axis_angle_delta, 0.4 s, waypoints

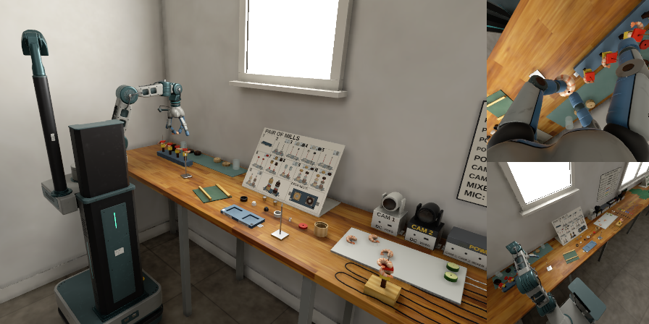R 11 -547 1101, 2 -4 -100, -3 -100 3, 14, tips 0 -17 156, 111 0 148, 0 16 158, -111 0 148. Base. Camera -1563 555 1558, 64 -70 -33, -73 -68 2

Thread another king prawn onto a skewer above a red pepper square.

position: 1.1 -1.4 -1.7; rotation: 0.26 0.14 -0.95 9.3; gripper: 0.0; thumb: 0.0 0.2 -0.1; index: -0.1 0.0 0.1; middle: 0.0 -0.4 -0.2; ring: 0.0 0.0 0.0
base: 0.0 0.0 0.0
